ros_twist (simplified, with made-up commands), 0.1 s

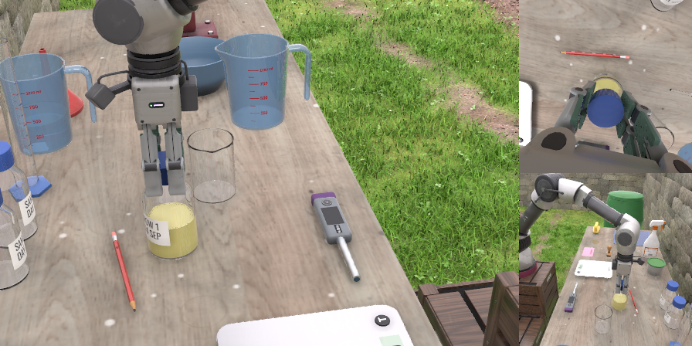R 7 -680 123, 0 -1 -100, -100 5 0, 44. Camera 825 -664 608, -85 11 -52, 15 99 -3

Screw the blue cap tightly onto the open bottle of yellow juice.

twist: {linear: {x: 0.001, y: 0.004, z: 0.002}, angular: {x: 0.00, y: 0.00, z: 0.00}}
gripper: {position: 0.026}
